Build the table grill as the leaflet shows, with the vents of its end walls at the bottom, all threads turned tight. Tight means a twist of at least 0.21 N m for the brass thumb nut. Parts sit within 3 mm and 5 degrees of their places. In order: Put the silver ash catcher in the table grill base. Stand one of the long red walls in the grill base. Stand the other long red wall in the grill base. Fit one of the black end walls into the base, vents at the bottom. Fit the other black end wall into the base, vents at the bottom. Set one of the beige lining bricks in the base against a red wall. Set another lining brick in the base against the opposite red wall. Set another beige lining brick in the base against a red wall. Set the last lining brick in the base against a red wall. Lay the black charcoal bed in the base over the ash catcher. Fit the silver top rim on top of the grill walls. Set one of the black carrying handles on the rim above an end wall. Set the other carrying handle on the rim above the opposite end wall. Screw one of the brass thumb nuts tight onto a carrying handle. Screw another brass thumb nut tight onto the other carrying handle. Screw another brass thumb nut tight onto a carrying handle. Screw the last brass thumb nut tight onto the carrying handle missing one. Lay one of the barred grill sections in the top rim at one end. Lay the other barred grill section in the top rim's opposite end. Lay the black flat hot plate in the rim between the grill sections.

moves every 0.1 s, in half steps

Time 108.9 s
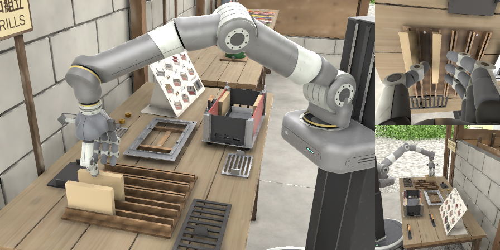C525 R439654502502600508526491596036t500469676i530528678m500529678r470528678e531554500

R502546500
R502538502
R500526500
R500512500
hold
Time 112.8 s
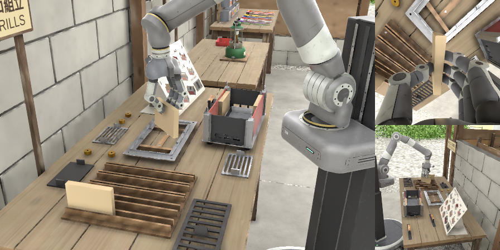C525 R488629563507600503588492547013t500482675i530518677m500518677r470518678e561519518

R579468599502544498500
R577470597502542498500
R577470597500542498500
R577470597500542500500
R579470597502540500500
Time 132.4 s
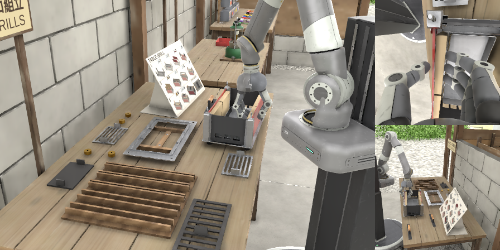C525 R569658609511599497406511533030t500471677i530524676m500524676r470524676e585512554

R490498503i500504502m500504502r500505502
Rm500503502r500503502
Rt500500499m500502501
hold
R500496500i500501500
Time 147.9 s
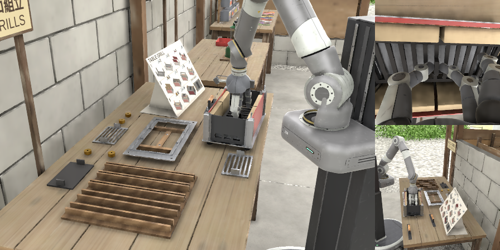C525 R557666633503600508533491594010t500480675i530595676m500514678r470594676e569522564

Rt500492501i500517491m500511500r500519490
Rt500495501i500517490r500519489
R500496500t500499500i500516489m500503500r500515490
R500484500i500514490m500501500r500511491
R500470500i500511492r500510492
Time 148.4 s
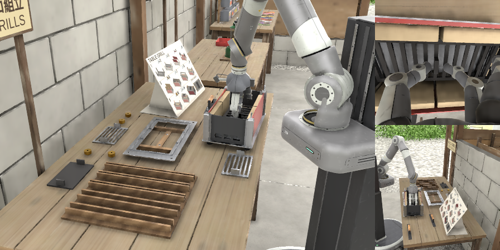C525 R557664633503600508533491594025t500474675i530620661m500523678r470619662e569521563

R500464498i500506495r500507494
R500466498i500502498
R500480500i500501499r500501499
Ri500504496r500503497
Ri500504496
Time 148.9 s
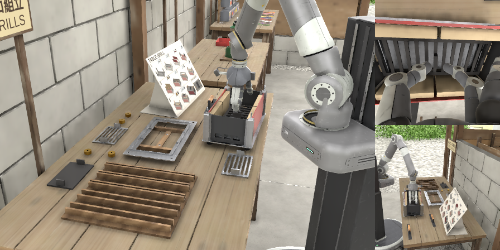C525 R557658633503600508533491594025t500475675i530622659m500523678r470622659e572519560

hold
Rt500499501
Rt500490504i500499500m500510503r500499501
Rt500469508i500488509m500526505r500488509
Rt500448504i500477514m500549504r500476515
Rt500444496i500480511m500549499r500477514
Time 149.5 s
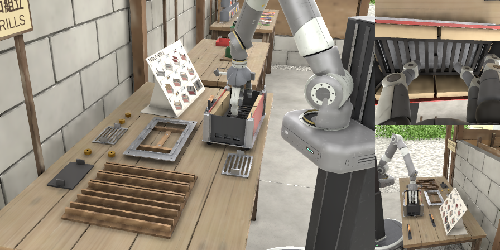C525 R557658633503600508533491594098t500438683i530603673m500560684r470605671e572519560

Rt500462494i500487506m500536495r500480510
Rt500479494i500491503m500522494
Rt500489496
hold
R500496500t500501499i500494501m500496500r500495500
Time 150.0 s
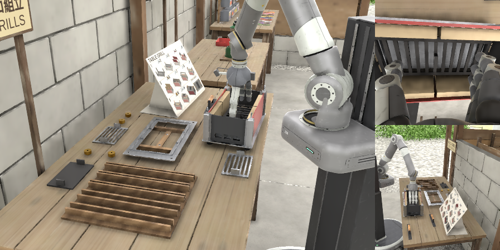C525 R557658633503600508533491594152t500408676i530591678m500589678r470591678e572519560

R494474497t500511499i500487500m500488500r500488500
R481450490500494500500t500512500i500487500m500488500r500488500
R450440474500472500500t500510500i500489500m500489500r500489500
R422444460498446500500t500507500i500488500m500489500r500489500
R407456453498430498500t500506500i500488500m500489500r500489500
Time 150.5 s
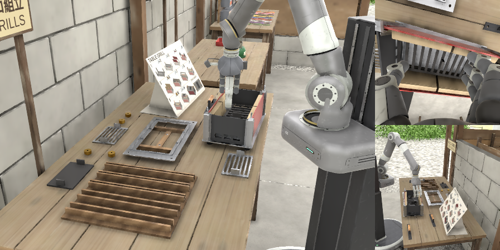C525 R543645626500600508505492600124t500423677i530570678m500570678r470572678e577514552

R405468452498424498500t500506499i500488500m500489500r500489500
R409476453496422501500t500507499i500488500m500489500r500489500
R413478455496422501500t500508499i500488500m500488500r500489500
R416478456498422498500t500509500i500488500m500488500r500489500
R413478455498422498500t500510500i500488500m500488500r500488500
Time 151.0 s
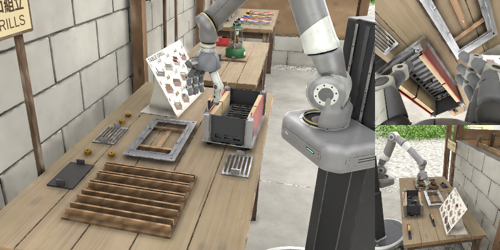C525 R519638613497600505435494576096t500434676i530552678m500553678r470555678e577514549

R407484453496422501500t500510500i500488500m500488500r500488500
R405498454498424500500t500511500i500488500m500488500r500488500
R427544463498438498500t500511500i500488500m500488500r500488500
R453592476498454498500t500511500i500490500m500489500r500488500
R479616491500476502500t500511500i500495500m500495500r500495500
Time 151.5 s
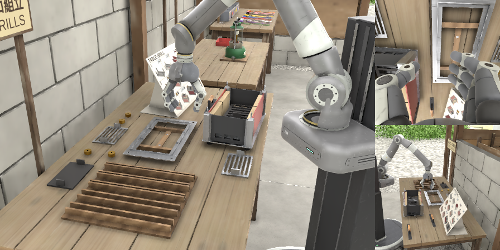C525 R499649603497600501404497527063t500449676i530535678m500536678r470537678e565520553

R496618499500494502500t500512500i500496500m500496500r500494500
R504598499500500502500t500512500
R502572502t500512500
R504536501t500506499i500496499m500495499r500495499
R504510499t500503500i500499500m500499500r500499500
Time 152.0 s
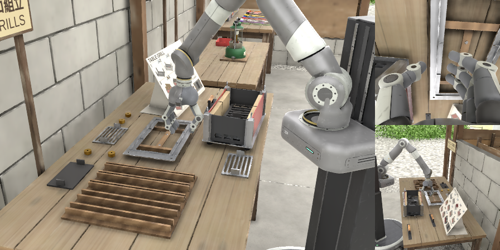C525 R499669603497600501403496526045t500463676i530531678m500531678r470531678e555528559

Rt500506499i500498500m500497500r500498500
Rt500502500i500502500m500502500r500502500
R500500502
Rm500502500
hold
hold
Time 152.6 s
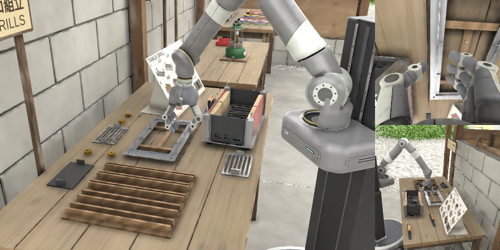C525 R499669603496600501403496526044t500465676i530533678m500532678r470533678e555528559

R502518500
R502536500
R500544500
R500544500
R500536500
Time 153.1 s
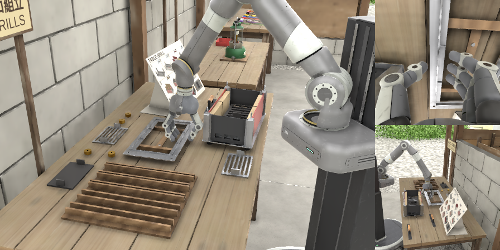C525 R500679603496600501404496526044t500465676i530533678m500532678r470533678e551533562

R500526500
R500514500
hold
hold
Rt500504500i500496500m500495500r500495500
hold
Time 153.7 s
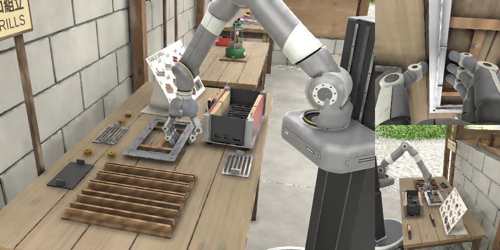C525 R500681603496600501404496526042t500466675i530532678m500532678r470532678e549535563

Ri500496500m500495500r500495500
Rt500504500i500496500m500495500r500495500
Rt500504500i500496500m500495500r500495500
Rt500504500i500496500m500495500r500495500
Rt500504500i500496500m500500499r500499500
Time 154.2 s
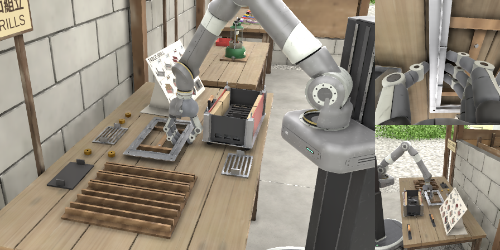C525 R500681603496600501404496526031t500470676i530525678m500525678r470525678e549535563

Rt500499500i500496500m500501500r500501500
Rt500500501i500501500m500499500r500499500
Rt500510497i500496499m500493499r500493498
Rt500522492i500490496m500487496r500487496
Rt500529488i500485495m500484495r500484495
hold
Rr500484494
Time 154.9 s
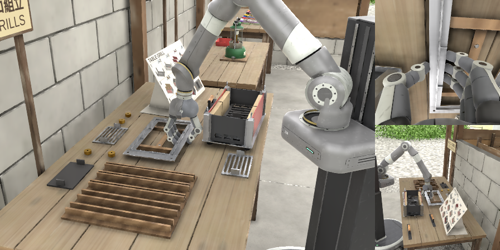C525 R500681603497600501403497526027t500473675i530523677m500523678r470523678e549535564

Rm500484495r500484495
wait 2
R498482500
R496462501
R492442501
R486428504
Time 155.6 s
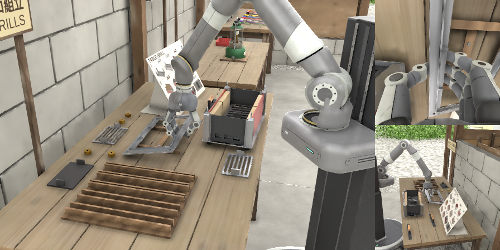C525 R498673603496600501403496526009t500484671i530518676m500517676r470516676e552531561

R483428506t500523491i500486496m500485495r500486495
R481432507t500512497i500487497m500487496r500488496
R477438507t500508499m500487496r500487496
R471438508t500507499i500487496m500486496r500487496
R465442511t500509497i500489496m500489496r500489496
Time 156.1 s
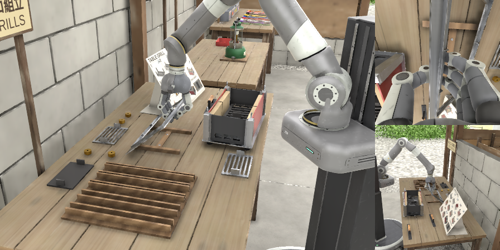C525 R491656605496600501404496526000t500494669i530506674m500511676r470506674e556527557

R457446512t500510497m500487496r500491498
R455450514t500513494i500495498
R451452514t500513494i500495499m500485495
R449456515t500514493i500494499m500483494r500494498
R445462513r500493497
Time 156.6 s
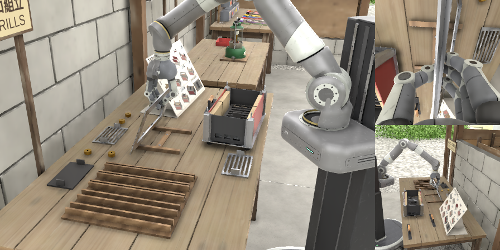C525 R477645609497600501404497526000t500496670i530504675m500512678r470502675e552530558

R443466515t500514492i500492497m500482493r500492496
R442472516t500515492
R440476516i500492496m500481493r500493497
R442476516
R459462511t500516491r500493497
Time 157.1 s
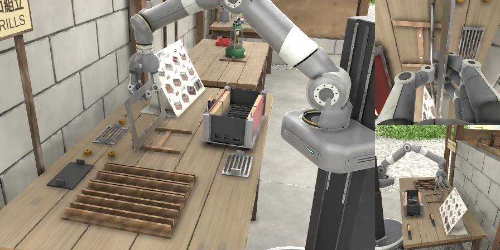C525 R461640613497600501403497526000t500496671i530501674m500512679r470501675e543539561

R479442507i500493497m500481492
R494418503
R502404500500502502500m500480492r500493497
R502392500
R504388499t500517491r500493497
